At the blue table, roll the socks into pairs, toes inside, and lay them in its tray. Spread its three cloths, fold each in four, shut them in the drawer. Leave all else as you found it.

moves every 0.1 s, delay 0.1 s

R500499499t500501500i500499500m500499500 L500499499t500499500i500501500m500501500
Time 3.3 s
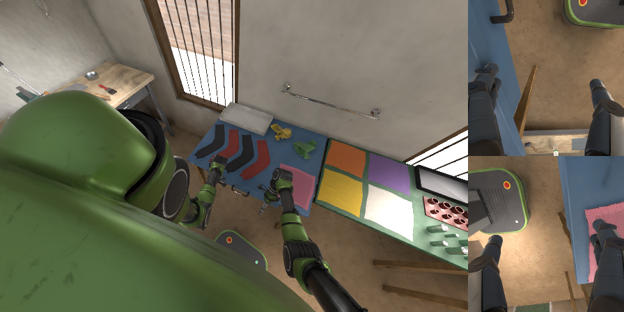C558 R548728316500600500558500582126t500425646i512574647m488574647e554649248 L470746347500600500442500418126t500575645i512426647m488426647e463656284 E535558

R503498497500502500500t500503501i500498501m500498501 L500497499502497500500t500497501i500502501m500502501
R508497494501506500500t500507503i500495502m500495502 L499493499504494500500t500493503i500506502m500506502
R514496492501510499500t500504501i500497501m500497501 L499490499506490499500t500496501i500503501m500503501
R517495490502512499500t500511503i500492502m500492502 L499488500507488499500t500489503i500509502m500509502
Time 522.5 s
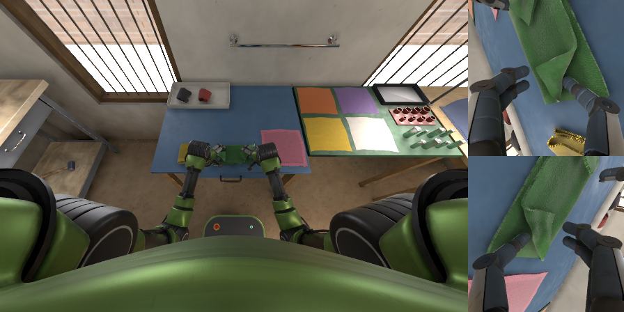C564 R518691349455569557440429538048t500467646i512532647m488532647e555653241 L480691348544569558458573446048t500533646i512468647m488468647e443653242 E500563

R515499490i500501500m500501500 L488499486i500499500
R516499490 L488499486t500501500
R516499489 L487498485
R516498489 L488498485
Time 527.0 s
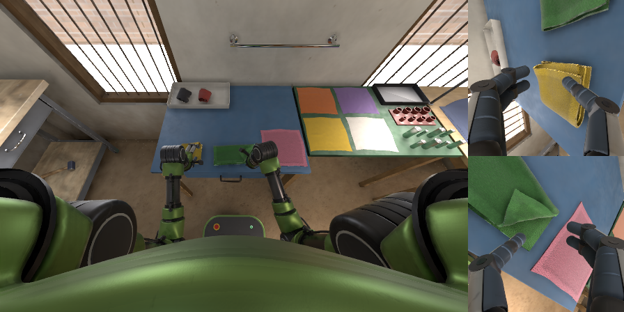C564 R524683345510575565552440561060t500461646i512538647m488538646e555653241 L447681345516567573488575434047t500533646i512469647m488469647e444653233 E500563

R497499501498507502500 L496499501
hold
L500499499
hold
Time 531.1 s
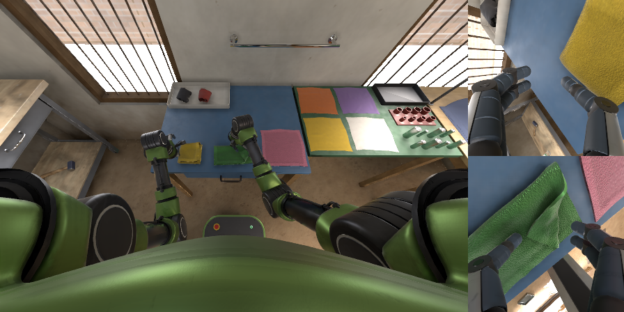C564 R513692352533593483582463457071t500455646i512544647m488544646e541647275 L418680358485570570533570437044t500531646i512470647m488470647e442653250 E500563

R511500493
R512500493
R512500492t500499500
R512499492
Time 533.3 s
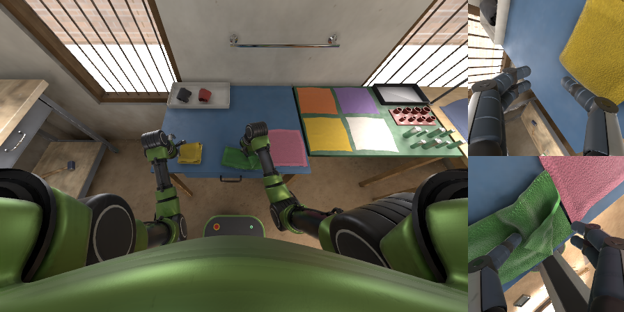C564 R527692343533593483582463457072t500455646i512544647m488544646e548651264 L419680358485570569536569437044t500531646i512470647m488470647e442653250 E500563

L512499497497493495500m500501500
R501500499501500501500 L514499497497492494500
L515499497497491494500t500499500i500501500
L516499496497491494500m500501500
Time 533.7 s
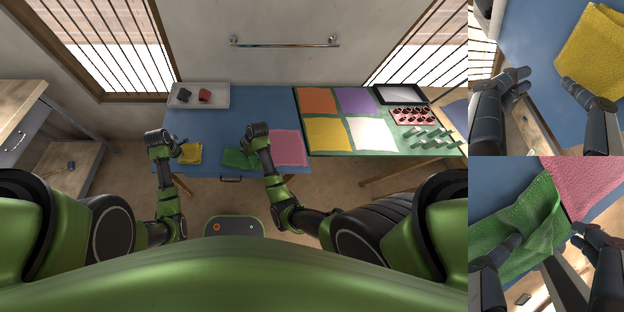C564 R527692343532593483582464456072t500455646i512544647m488544646e548651264 L423680357483574565545565439042t500530646i512471647m488471647e442653251 E500563

L516499496497491493500
R500499499500500501500 L517500496497490493500t500499500i500501500m500501500
L519500497497490493500
R501499499501500501500 L520500496496489493500t500499500i500501500m500501500
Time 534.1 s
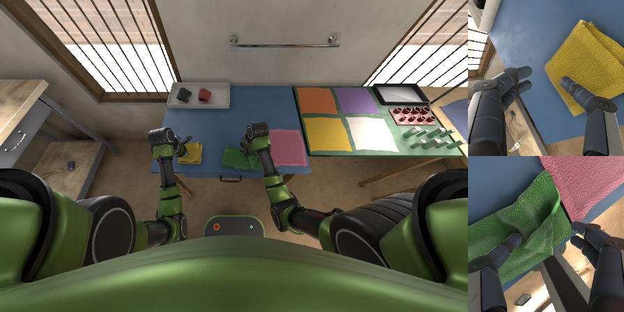C564 R527692343532593483583464457072t500455646i512544647m488544646e548651264 L428681356481578560557559442040t500529646i512472647m488472647e442653251 E500563

R501500499501500501500 L522500496496489492500
L522500496496489492500t500499500i500501500m500501500
R500500499501500501500 L523500496496489492500
L524500496496489491500t500495499i500504499m500503499
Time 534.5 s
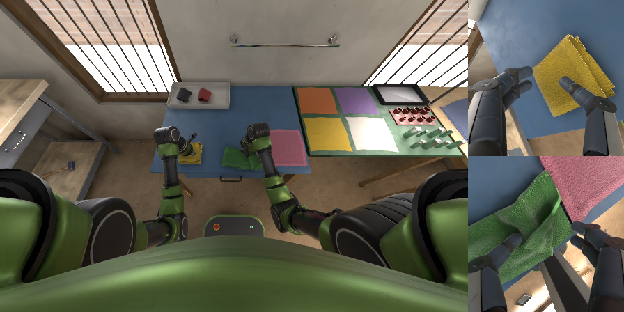C564 R527692343531594484583465456072t500455646i512544647m488544646e548651263 L436681355481582554569550448039t500528646i512473647m488473647e443653252 E500563

R501499499501500501500 L525500496496489491500t500499500i500501500m500501500
R501499499 L526501496496489492500t500496499i500504499m500504499
R501499499500500501500 L528501496495489493500t500501500i500499500m500499500
R500500499500500501500 L530501496493490493500i500501500m500501500
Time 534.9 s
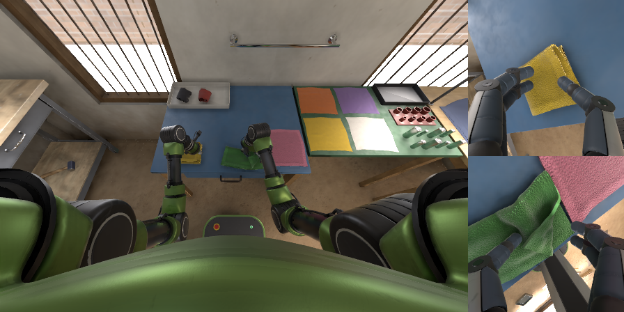C564 R527692343530594485583467456072t500455646i512544647m488544646e549651263 L444681354482586547580540456033t500525645i512475646m488475646e443653253 E500563

L534501496491490494500t500501500i500499500m500499500
R500500499501500501500 L537501496491491494500t500496500i500503500m500503500
L540501495491491494500t500499500i500501500m500502500
R501499499501500501500 L542502495491492494500t500497500i500503500m500502500
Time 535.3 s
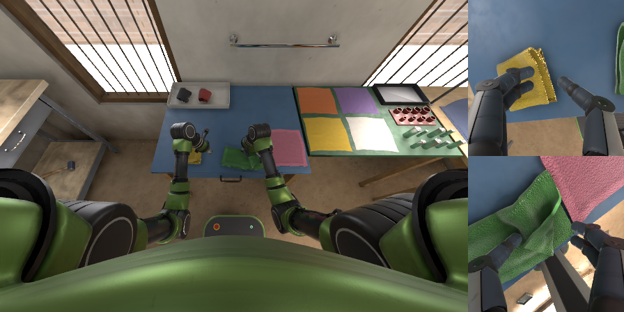C564 R527692343529595485584468456072t500455646i512544647m488544646e549651262 L456682352484592536588530463032t500524645i512476646m488476646e444652256 E500563

L543502495491492494500t500500501i500501500
R501499499500500501500 L542503495490492494500t500497500i500502500m500502500
R501500499500500501500 L540504495490492494500t500500501i500500501m500501500
R500500499501500501500 L537504495491492494500
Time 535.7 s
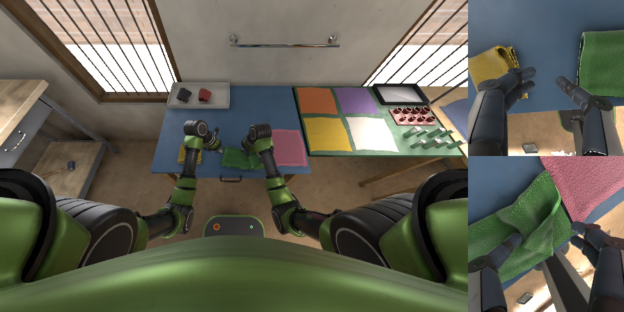C564 R527692343528595486584469456072t500455646i512544647m488544646e549651262 L471683350487596523593520469028t500523645i512478646m488477646e447652261 E500563

R500500499501500501500 L534504495492492494500t500501500m500499500
L529504496492492495500i500501500m500500501
R500499499500500501500 L525506497492492495500t500499500m500501501
L519506498492492495500t500499500
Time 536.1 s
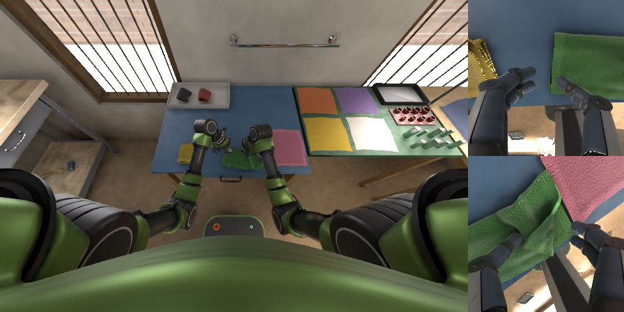C564 R527692343527595486584470456072t500455646i512544647m488544646e549651261 L483685349491599512597511477029t500523646i512477647m488477647e449651265 E500563

R501499499501500501500 L515506499492493495500m500501500
R501499499501500501500 L509507499493494496500
L505509499495495496500
R500500499500500501500 L501513499
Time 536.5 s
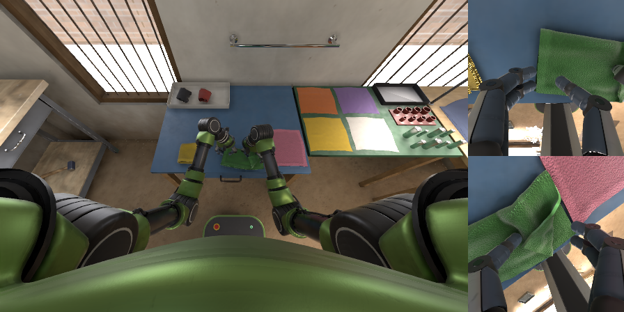C564 R527692343525596487585471455072t500455646i512544647m488544646e549651261 L488688348496600502599504484027t500523646i512478647m488478647e450650268 E500563

L500518499
L500521499
R500499499501500501500 L500521499
L500514499
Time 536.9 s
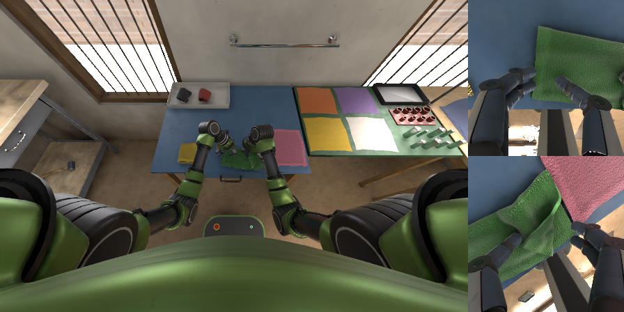C564 R527692343525596487585472455072t500455646i512544647m488544646e549651261 L488694348498600500599502486027t500523646i512478647m488478647e450650268 E500563

hold
hold
R500500499
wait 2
R500499499500500499500 L497501500t500501500i500501500
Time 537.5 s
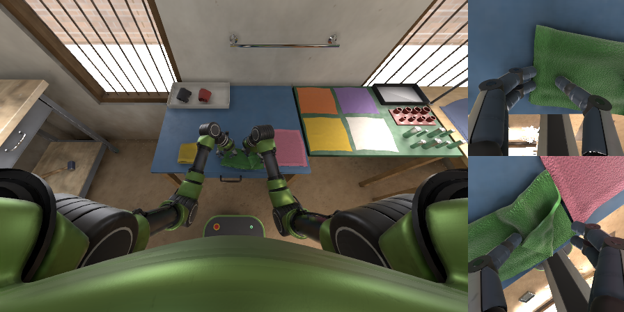C563 R526693346524596487585473454072t500455646i512544647m488544646e547653263 L487698351498600501599502486027t500522646i512478647m488478647e448651271 E500563

R500498499499500499500 L494501501500498501500
R500497499499500498500 L491501502500497501500i500501499
L490501502500497500500
R500498498499500498500 L489501502500497500500t500499500
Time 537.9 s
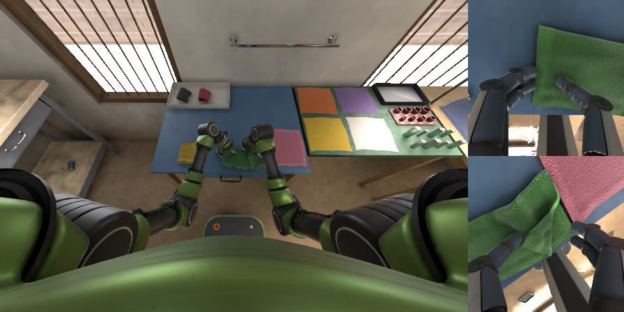C564 R527692343525596487585471455072t500455646i512544647m488544646e549651261 L486696349497600501599503488028t500524646i512479646m488479647e450650268 E500563

R501498497499500498500 L488501502500496500500
R501498497499500498500 L487501502500496501500i500499501
R502498497499499498500 L487501502500496501500t500498500
R503499497 L487501502500496501500
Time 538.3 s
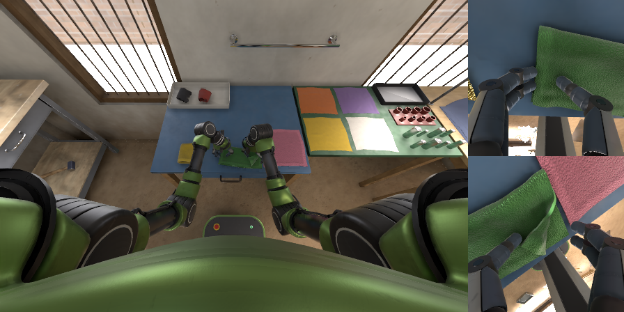C564 R528691342527595486584469456072t500455646i512544647m488544646e549651261 L483697350498600501600502493028t500524646i512479646m488479647e449650267 E500563

R503499497499498499500 L487501503500496500500
R504500496 L488501503500496500500
R504499496500498499500 L489501502500497501500
R504499496500499498500 L490501501500497501500
